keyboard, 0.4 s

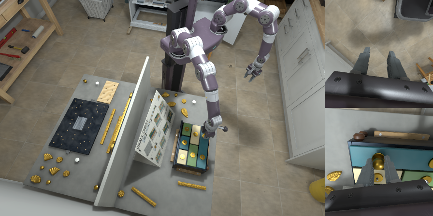R 317 1123 432, 0 100 0, 4 0 -100, 26. L 701 1104 896, 0 100 0, -53 0 85, 41. Base. Camera 1255, 2 87 49, 100 -3 0

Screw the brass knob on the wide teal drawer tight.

R> w1 e11 x26
